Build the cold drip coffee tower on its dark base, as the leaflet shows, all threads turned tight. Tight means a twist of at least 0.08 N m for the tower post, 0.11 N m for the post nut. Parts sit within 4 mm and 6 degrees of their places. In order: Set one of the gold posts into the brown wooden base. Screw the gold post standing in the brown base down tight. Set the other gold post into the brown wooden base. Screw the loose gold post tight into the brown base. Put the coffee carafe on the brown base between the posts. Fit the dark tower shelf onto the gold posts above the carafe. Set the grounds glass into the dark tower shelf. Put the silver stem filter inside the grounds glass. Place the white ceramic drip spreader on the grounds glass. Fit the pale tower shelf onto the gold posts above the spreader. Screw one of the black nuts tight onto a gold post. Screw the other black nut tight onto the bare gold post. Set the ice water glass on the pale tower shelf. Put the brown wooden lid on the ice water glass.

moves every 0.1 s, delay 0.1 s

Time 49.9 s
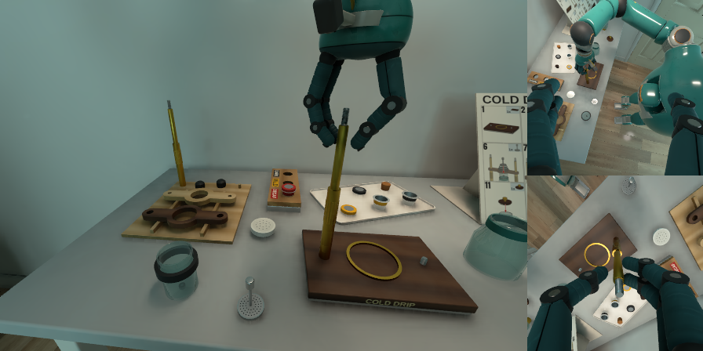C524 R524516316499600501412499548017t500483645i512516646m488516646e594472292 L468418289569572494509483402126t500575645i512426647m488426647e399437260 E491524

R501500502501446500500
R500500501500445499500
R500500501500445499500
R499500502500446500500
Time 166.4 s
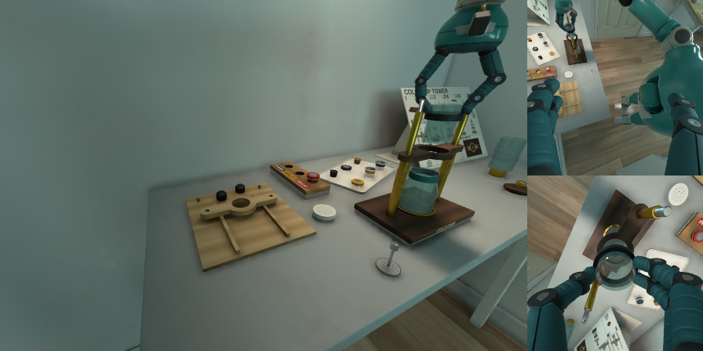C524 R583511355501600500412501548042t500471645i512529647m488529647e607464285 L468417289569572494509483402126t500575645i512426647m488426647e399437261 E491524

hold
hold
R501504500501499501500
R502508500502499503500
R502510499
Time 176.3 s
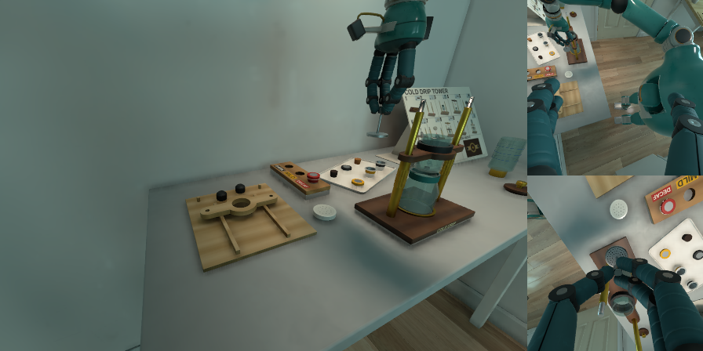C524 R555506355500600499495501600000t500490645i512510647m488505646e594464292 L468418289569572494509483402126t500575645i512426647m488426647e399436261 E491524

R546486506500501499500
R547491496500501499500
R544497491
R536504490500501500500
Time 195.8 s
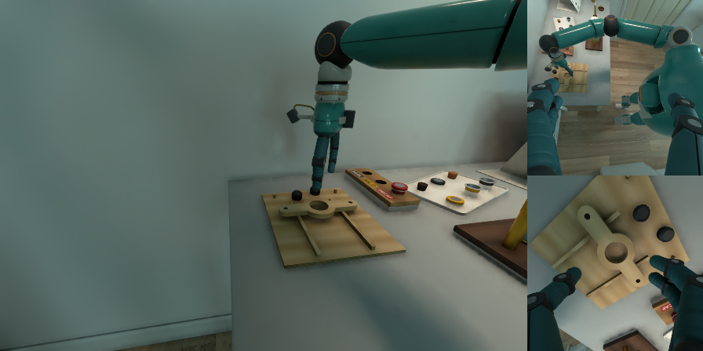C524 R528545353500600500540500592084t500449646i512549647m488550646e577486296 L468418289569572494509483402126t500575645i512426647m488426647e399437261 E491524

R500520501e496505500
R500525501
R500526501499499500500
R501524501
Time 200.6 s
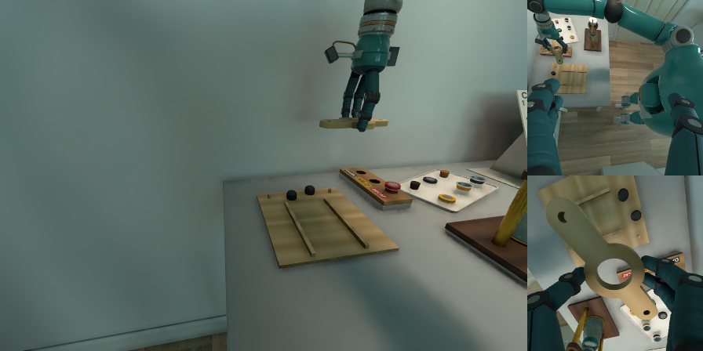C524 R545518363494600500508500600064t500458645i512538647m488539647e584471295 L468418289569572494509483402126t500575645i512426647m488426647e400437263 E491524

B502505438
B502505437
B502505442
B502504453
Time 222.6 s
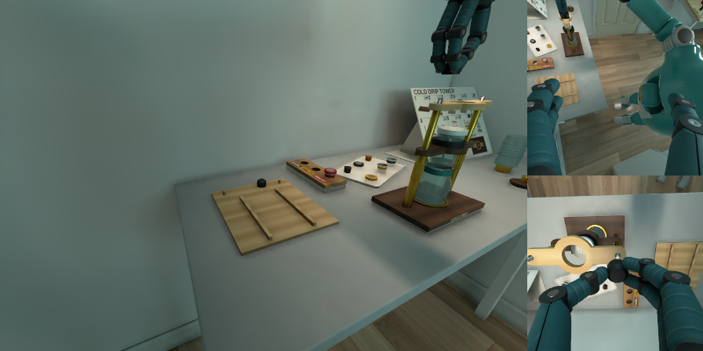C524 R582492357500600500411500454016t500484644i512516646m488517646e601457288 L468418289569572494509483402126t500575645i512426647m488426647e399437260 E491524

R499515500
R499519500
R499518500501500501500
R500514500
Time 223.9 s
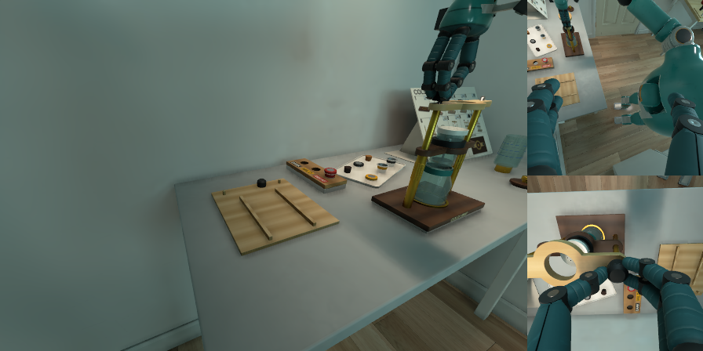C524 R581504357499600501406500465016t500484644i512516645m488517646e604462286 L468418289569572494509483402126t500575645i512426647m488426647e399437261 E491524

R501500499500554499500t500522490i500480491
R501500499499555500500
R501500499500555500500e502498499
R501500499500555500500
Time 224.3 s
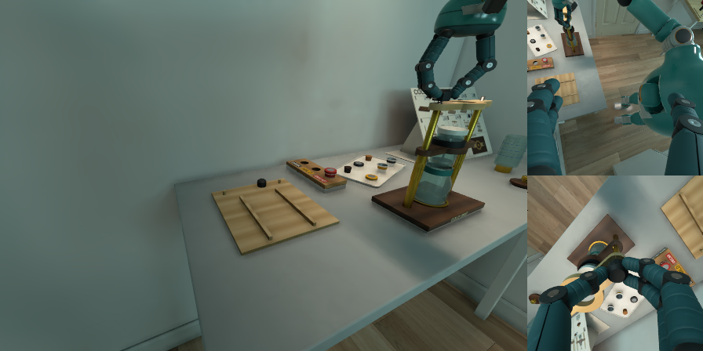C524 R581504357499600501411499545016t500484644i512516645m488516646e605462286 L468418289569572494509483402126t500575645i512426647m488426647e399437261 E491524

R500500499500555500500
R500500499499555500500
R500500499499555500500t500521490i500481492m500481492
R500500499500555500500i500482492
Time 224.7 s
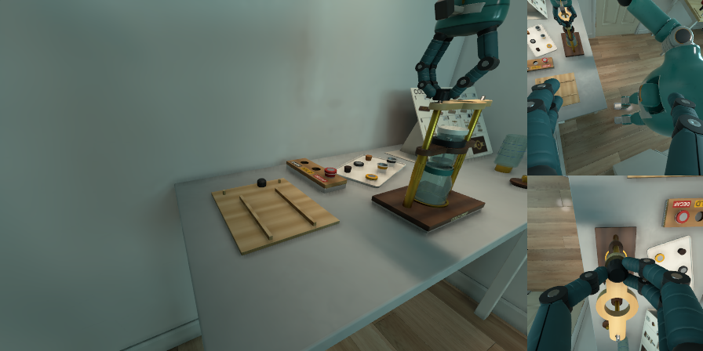C524 R581503356499600501472499596016t500484644i512516645m488516646e605463286 L468418289569572494509483402126t500575645i512426647m488426647e399437261 E491524

R500500499500555499500e501498499
R500500499500555500500
R500500499500555500500
R500500499499555500500
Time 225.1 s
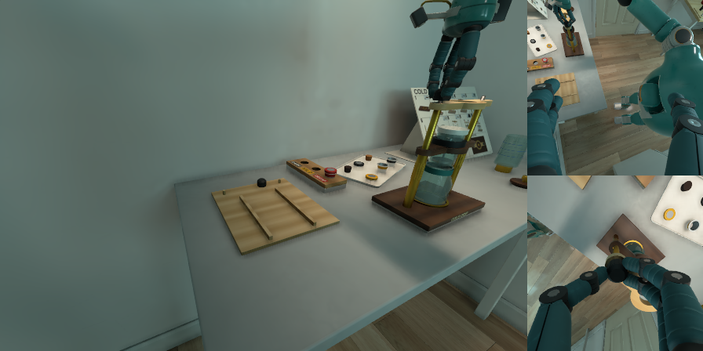C524 R580503356500600502552499586016t500484644i512516645m488516646e605463286 L468418289569572494509483402126t500575645i512426647m488426647e399437261 E491524

R500501500499555500500
R500501500499555500500
R500500500500555500500e500499500
R500500500500555500500
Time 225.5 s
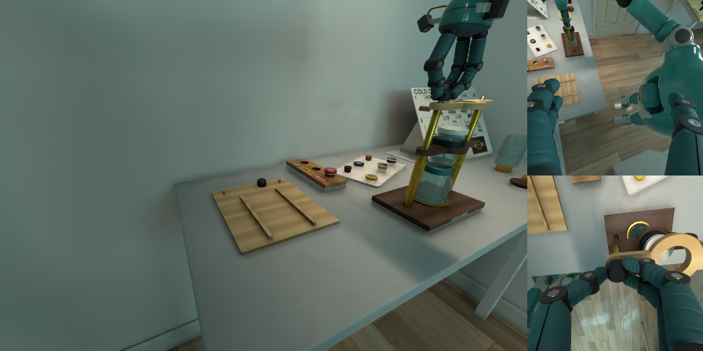C524 R580504357500600501598500520016t500484644i512516645m488516646e604463287 L468418289569572494509483402126t500575645i512426647m488426647e399437261 E491524

R500500500500555500500
R500501500499555500500t500516494i500486495m500486495
R500501500499555500500t500506498i500495498m500495498
R500501500500548500500t500499500i500501500m500501500e500499500
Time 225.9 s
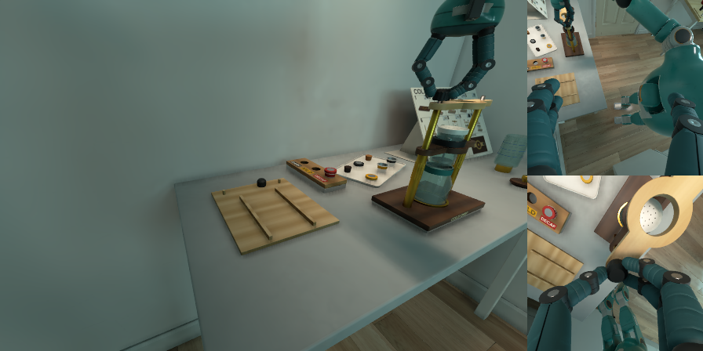C524 R580504357500600501581501441017t500483645i512516645m488516646e603464287 L468418289569572494509483402126t500575645i512426647m488426647e399437261 E491524

R500501499500509500500t500498500i500502500m500502500
R500500499500468500500i500502500m500502500
R499501499500450500500m500502500
R499500499500446500500t500500499i500501500
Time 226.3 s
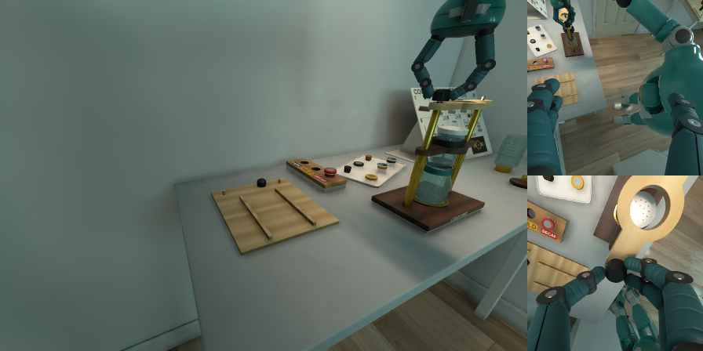C524 R580504357500600501593501463022t500480645i512519646m488519646e603464287 L468418289569572494509483402126t500575645i512426647m488426647e399437261 E491524

R500499498500446500500
R501499498500446500500e503496498
R501500499500445500500
R500500500500445501500
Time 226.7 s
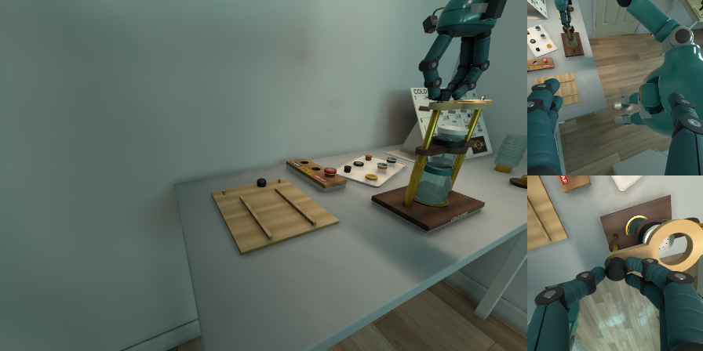C524 R580504356500600501594500533023t500480644i512520646m488520646e604463287 L468418289569572494509483402126t500575645i512426647m488426647e399437261 E491524

R501500499500446500500
R501500499500446500500
R502500500500446500500i500499499
R501500500500446500500i500498499e501497499
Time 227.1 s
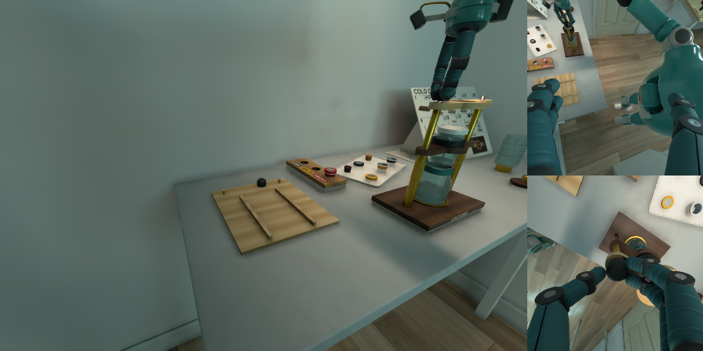C524 R581504356500600501531499595023t500480644i512520646m488520646e605463286 L468417289569572494509483402126t500575645i512426647m488426647e399436261 E491524

R501500500500446500500
R501500500500446500500
R501500500500446500500
R501500501500445500500i500497500
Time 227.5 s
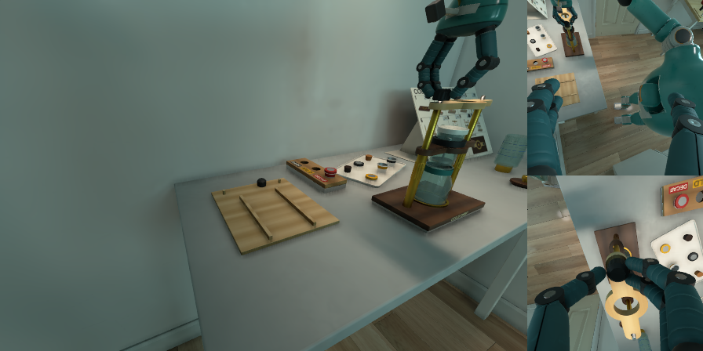C524 R581504356500600501452499588023t500480644i512520645m488520646e605463286 L468417289569572494509483402126t500575645i512426647m488426647e399437261 E491524

R501500501500445500500
R501500501500446500500e499496500
R501500501500446500500
R500499501500446500500i500498499
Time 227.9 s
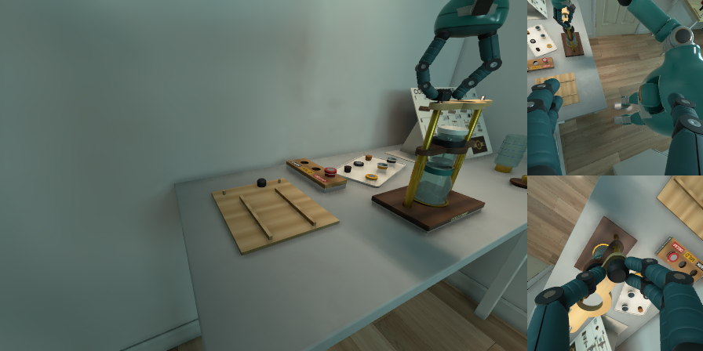C524 R581504357500600501403499525023t500480644i512520646m488520646e605462286 L468418289569572494509483402126t500575645i512426647m488426647e399437260 E491524

R500501501500446500500
R500500502500445500500
R499500501500445500500
R499500501500446500500
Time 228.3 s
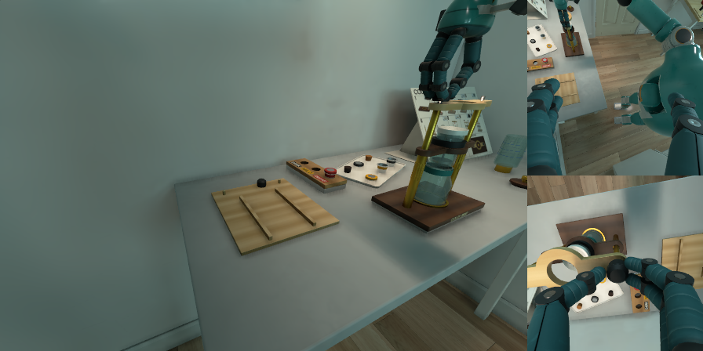C524 R581504357500600501416500446022t500480644i512519645m488520646e604463287 L468418289569572494509483402126t500575645i512426647m488426647e399437260 E491524

R499500501500446500500e500497500
R499500501501446500500t500501502i500498501m500497501
R499500500501446500500i500503502
R499499500500449500500t500502501i500503501m500496500
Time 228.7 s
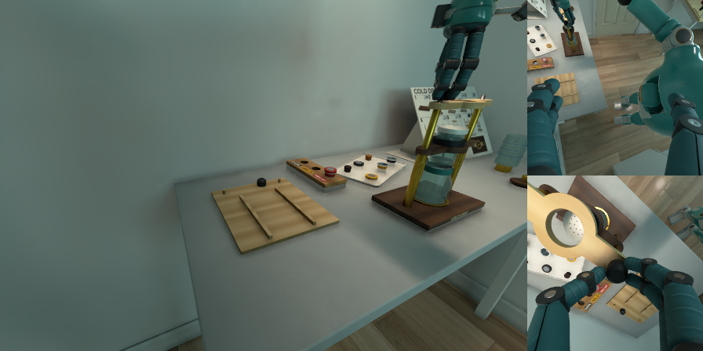C524 R581503357500600501481501402022t500481645i512519646m488519647e604461287 L468417289569572494509483402126t500575645i512426647m488426647e399436261 E491524

R499500500500468500500t500504498i500496499m500496498
R499500500500489500500t500516493i500486495m500488495
Rt500518492i500485495m500486495
R501499500500500500500t500516493
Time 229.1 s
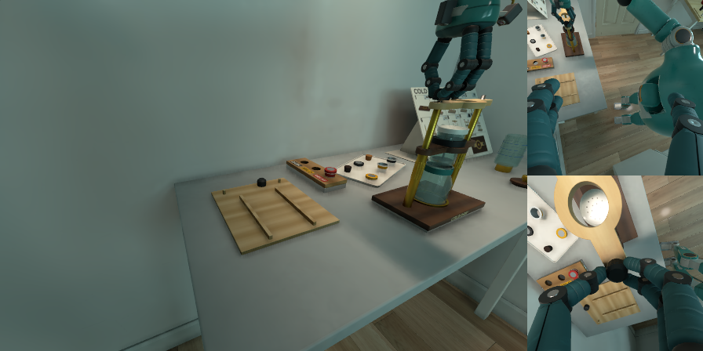C524 R580504357500600501509501400016t500483644i512517646m488516646e604462287 L468417289569572494509483402126t500575645i512426647m488426647e399436261 E491524

Rt500516493i500487496
hold
R501499500500504500500t500515494i500488496m500489496
R501499500500523500500m500488496
R501499500500543500500t500517493i500487495m500487495e500498499
R502499499500552500500t500518492i500486495m500486494
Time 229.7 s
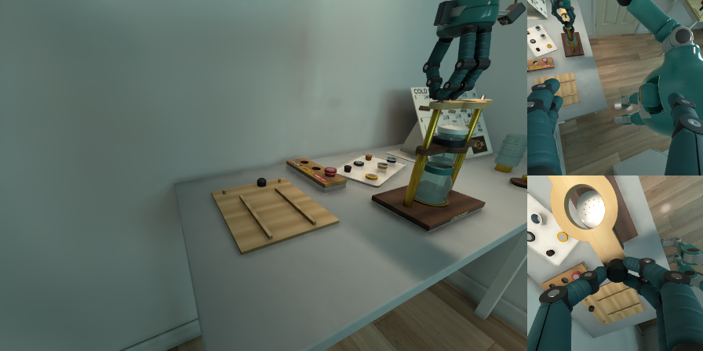C524 R580504357500600501486501401016t500483644i512517646m488516646e604462287 L468417289569572494509483402126t500575645i512426647m488426647e399436261 E491524

R502499499500554500500
R502500499499554500500
R502499499499555500500t500517493
R502499498500555500500e502498499
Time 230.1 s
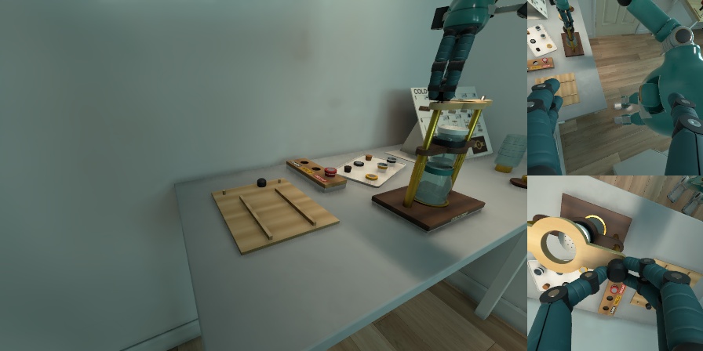C524 R581504357500600501419500442016t500484644i512517646m488516646e604463287 L468418289569572494509483402126t500575645i512426647m488426647e399437261 E491524

R501499498500554500500
R501499498500554500500t500515493m500487495
R501499498500554500500
R500499498500554500500t500514494i500487495m500488495
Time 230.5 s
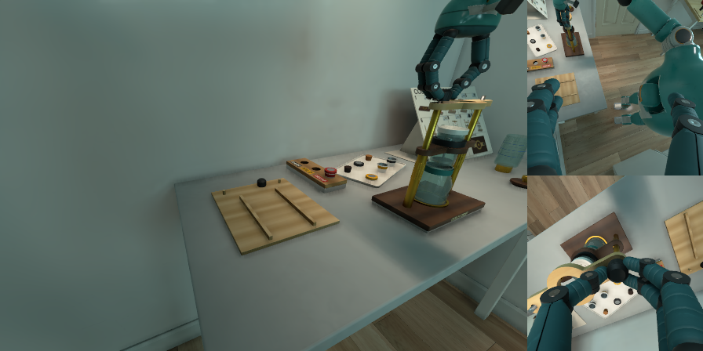C524 R581504357500600501402500519016t500484644i512517646m488516646e605463286 L468418289569572494509483402126t500575645i512426647m488426647e399437261 E491524

R500499498500554500500e501498499
R500499498500555500500
R499499498500555500500
R499499499500554500500
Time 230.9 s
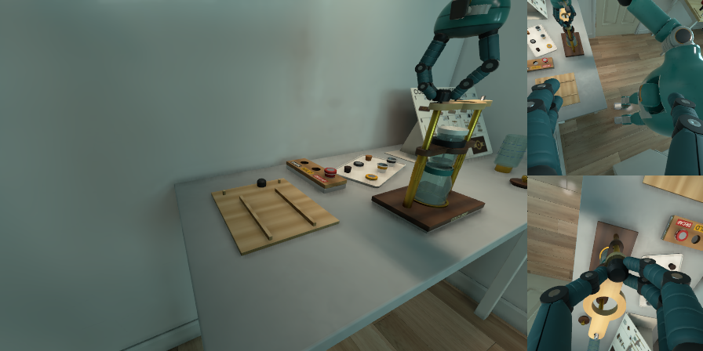C524 R581504356500600501447499585016t500484644i512518646m488516646e605463286 L468418289569572494509483402126t500575645i512426647m488426647e399437260 E491524

R499499499500554501500
R499499499500554501500t500512495i500488495m500489496e501499500
R499499499500554500500t500509496i500490496m500492497
R499499500500554500500t500511496i500489496m500490497
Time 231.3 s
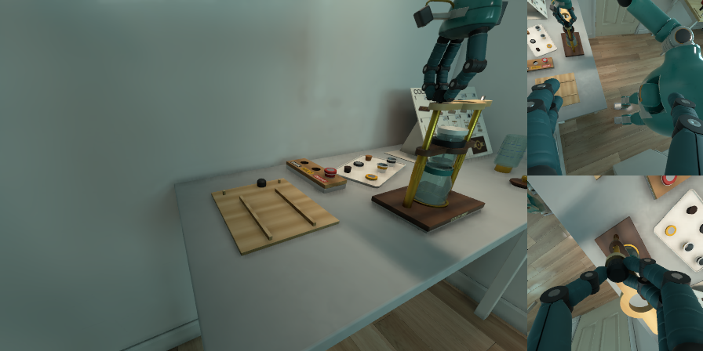C524 R581504356499600501525499597016t500484644i512517646m488516646e605463286 L468418289569572494509483402126t500575645i512426647m488426647e399437261 E491524

R499499500500555500500t500514494i500487495m500488496
R499499500500555500500t500513494i500488495m500489496
R499499500500554500500t500512495i500489496m500491496e499498501
R499499501500554500500t500511496i500490497m500492497
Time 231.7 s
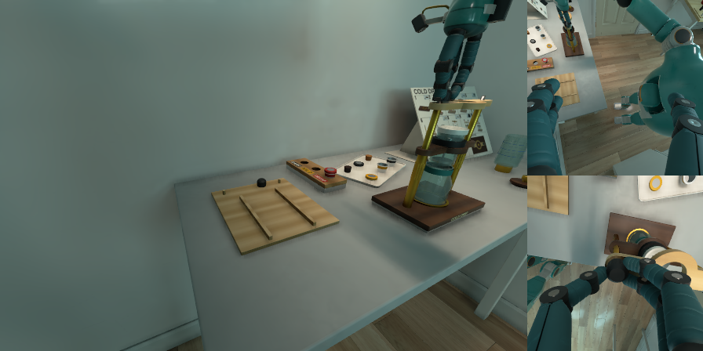C524 R580504356499600501588500547016t500483644i512517646m488515646e604464286 L468418289569572494509483402126t500575645i512426647m488426647e399437261 E491524

R500499501500554500500
R500499501500554500500t500512495i500489496m500490497
R500499501500554500500t500510496i500491497m500492497
R500500501500555500500t500504499i500497499m500497499e499498501
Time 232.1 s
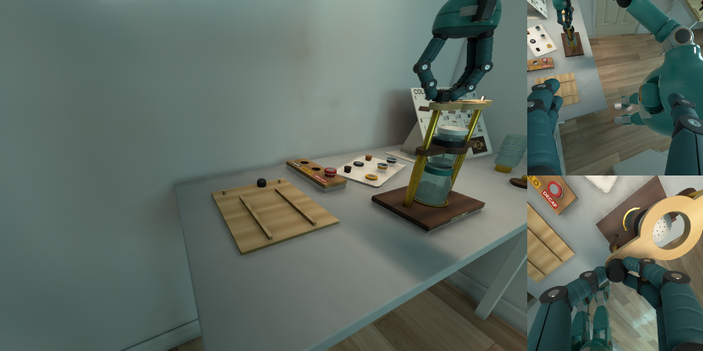C524 R580504357499600501598501479017t500483645i512517646m488516646e604464287 L468418289569572494509483402126t500575645i512426647m488426647e399437261 E491524

R501500501500547500500t500499500i500501500m500501500
R500499500500509500500t500498500i500502500m500502500
R500500499500469500500t500497500i500503500m500503500
R500500499500450500500i500503500
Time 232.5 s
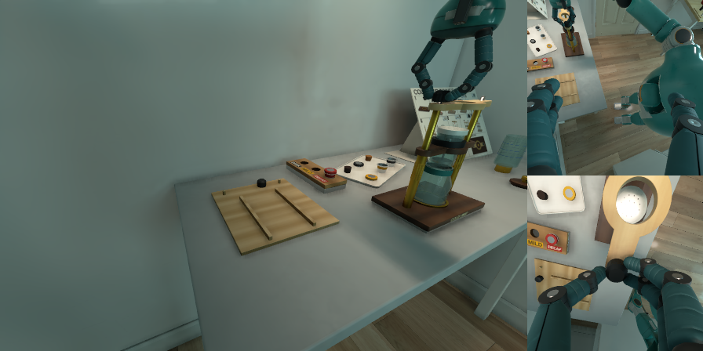C524 R580504357499600501578501438021t500480645i512519646m488517646e604464287 L468418289569572494509483402126t500575645i512426647m488426647e399437261 E491524

R500500499500446500500m500502500
R500500498500445500500t500499500i500501500m500502500
R500500498500446500500t500499500m500502500
R501500499500446500500t500499500m500502500e502496499
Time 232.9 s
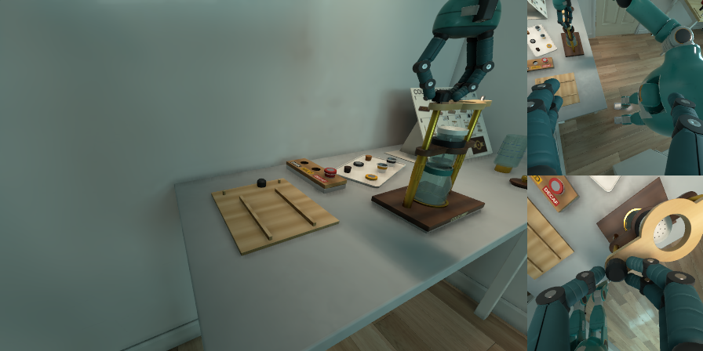C524 R580504356499600501600501503025t500479645i512521646m488520646e604464287 L468418289569572494509483402126t500575645i512426647m488426647e399437261 E491524

R501500499500445500500t500499500
R501499499501445500500t500499500i500501500
R501499499501446500500
R502500500500446500500
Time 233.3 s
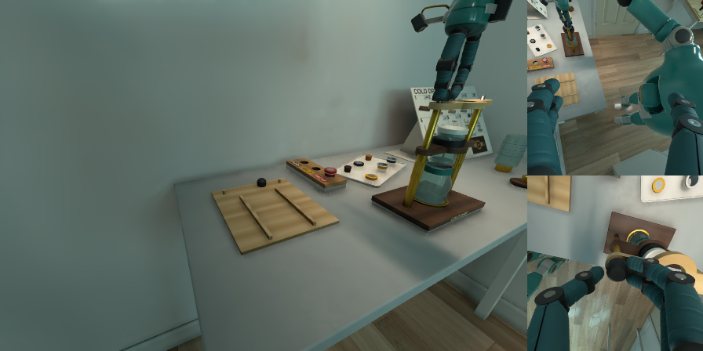C524 R580504356500600501558499581027t500477645i512522646m488522646e605463286 L468417289569572494509483402126t500575645i512426647m488426647e399436261 E491524

R501500500500446500500
R501500501500446500500e500496500
R501500501500445500500
R501500501500446500500
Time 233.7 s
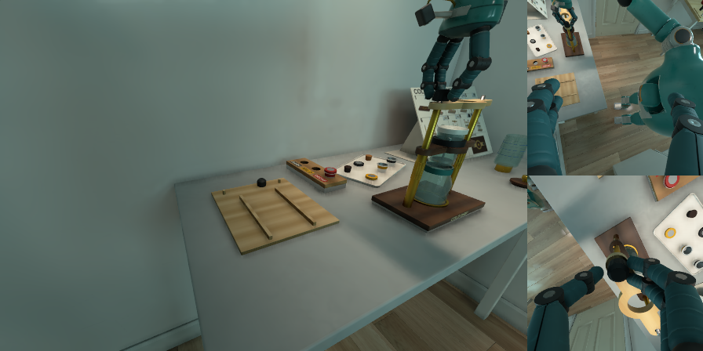C524 R581504356500600501481499598028t500477645i512522646m488522646e605462286 L468418289569572494509483402126t500575645i512426647m488426647e399437261 E491524

R501500501500446500500
R501500501500446500500
R500500501500445500500
R500500501500446500500
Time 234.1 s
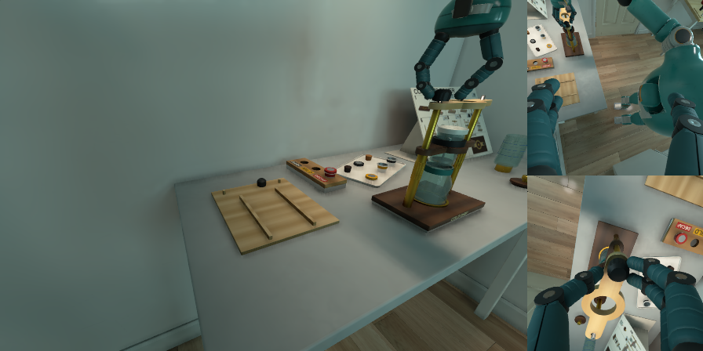C524 R581504356500600501421499562028t500477645i512522646m488522646e605463286 L468417289569572494509483402126t500575645i512426647m488426647e399436261 E491524

R500500501500446500500e499496500
R500500501500446500500
R499499501501446500500
R499500501500446500500
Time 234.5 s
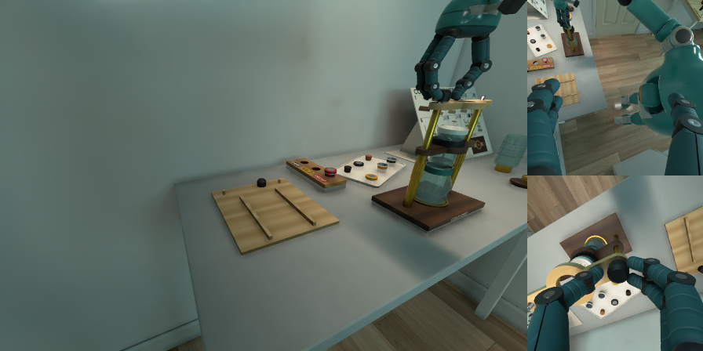C524 R581504357500600501403500475028t500477645i512522646m488522646e604462286 L468418289569572494509483402126t500575645i512426647m488426647e399437261 E491524

R499500501500445500500
R498500501500445500500
R499500501500446500500t500504500i500496500m500496500
R499499500500446500500t500505500e500496499
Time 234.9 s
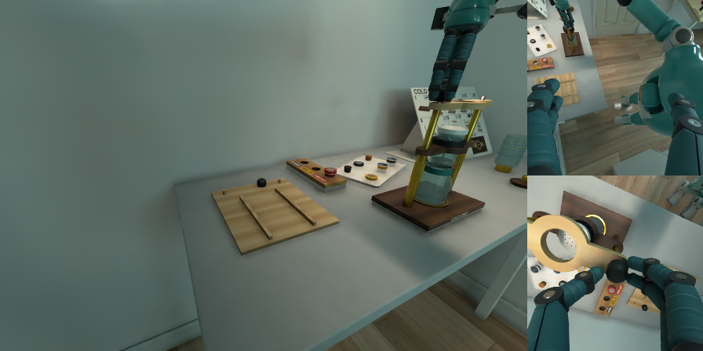C524 R581504357500600501444501417028t500477645i512522646m488522646e604462287 L468418289569572494509483402126t500575645i512426647m488426647e399437261 E491524

R499500500500450500500i500495500m500495500
R499500500500468500500t500501500i500499500m500499500
Rt500511496i500492497m500492497
Rt500521490i500484494m500485494
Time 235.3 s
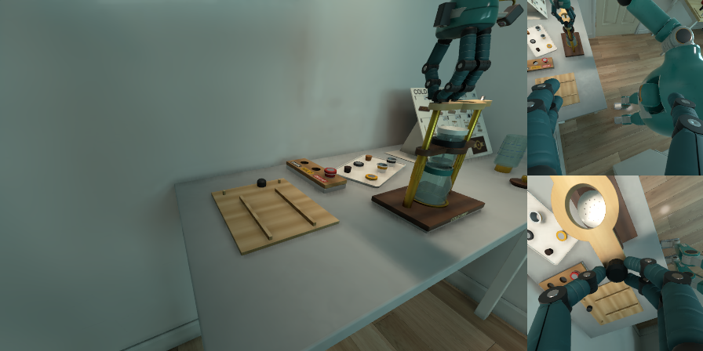C524 R580504357500600501509501400020t500481645i512519647m488518646e603462287 L468418289569572494509483402126t500575645i512426647m488426647e399437261 E491524

Rt500525487i500481492m500482492
R501499500501504500500t500518492i500486495m500487495
R501499499501523500500t500513495i500489496m500490497
R502499499500543500500
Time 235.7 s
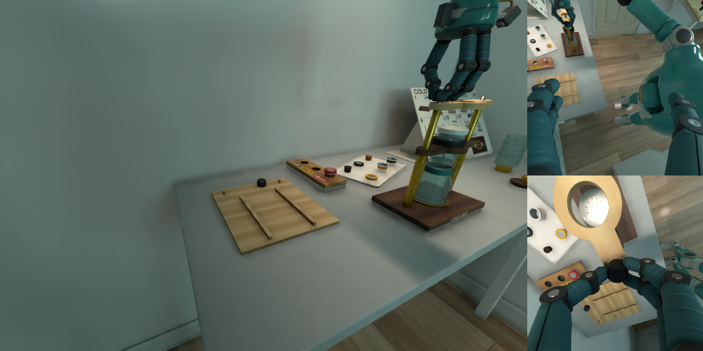C524 R580504357500600501503501400016t500484644i512517646m488516645e604462287 L468418289569572494509483402126t500575645i512426647m488426647e399437260 E491524

R502499500499552500500
R502499499500554500500t500516493i500488495m500489496
R502499499500554500500t500517492i500486495m500487495e502498499
R502499499500554500500t500519491i500485494m500486494
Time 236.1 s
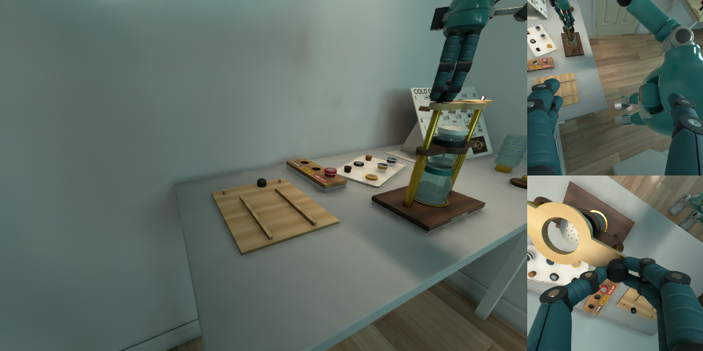C524 R581504357500600501440501420016t500483644i512517646m488516646e604463287 L468418289569572494509483402126t500575645i512426647m488426647e399437260 E491524

R501499498500555500500
R501499498500555500500t500518492
R501499498500554500500m500486495
R501499498500554500500e501498499
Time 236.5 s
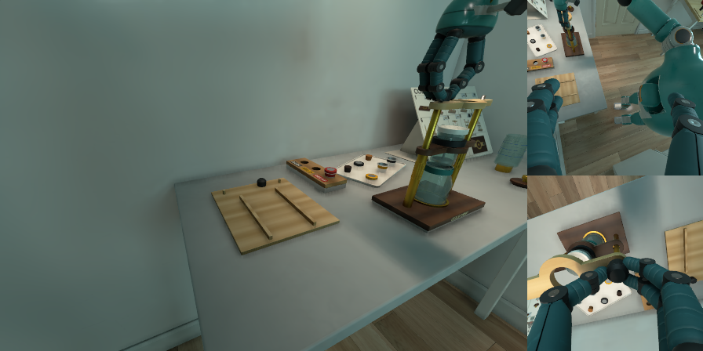C524 R581504357500600501400500499016t500484644i512517646m488516646e605463286 L468417289569572494509483402126t500575645i512426647m488426647e399436261 E491524

R500499498500554501500
R500499498500554501500
R500499498499555500500
R499499499499555500500
